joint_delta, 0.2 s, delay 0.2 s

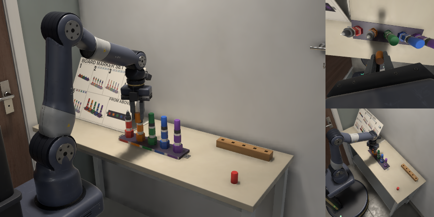R joints 3 19 93 0 68 154, 450 -17 144, 0 0 -100, 39 -92 0, 22. Torso joints 454. Base. Camera -559 -887 693, 75 55 -37, 59 -81 -3

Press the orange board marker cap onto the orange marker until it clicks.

R459539373502587541478 B500500500
